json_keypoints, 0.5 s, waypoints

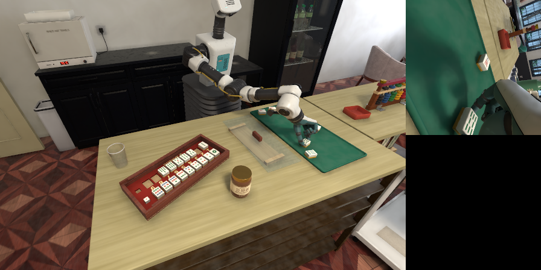R 725 42 29, 47 4 -88, -17 98 -4, 22, tips 15 20 124, 15 72 126, 6 44 74, -10 40 66, -22 39 60. Base. Camera 1128 -711 611, -70 39 -60, 50 87 -3
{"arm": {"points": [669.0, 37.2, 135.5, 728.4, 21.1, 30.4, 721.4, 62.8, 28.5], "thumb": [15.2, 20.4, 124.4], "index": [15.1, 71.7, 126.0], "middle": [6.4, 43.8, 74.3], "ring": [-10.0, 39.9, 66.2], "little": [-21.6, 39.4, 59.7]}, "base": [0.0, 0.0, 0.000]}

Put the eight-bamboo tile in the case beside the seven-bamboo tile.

{"arm": {"points": [661.7, 13.9, 187.2, 718.6, 0.5, 81.6, 716.8, 26.0, 80.6], "thumb": [16.2, 35.2, 121.5], "index": [16.6, 56.5, 122.2], "middle": [6.4, 43.9, 69.5], "ring": [-9.9, 39.9, 61.5], "little": [-20.1, 39.4, 55.3]}}
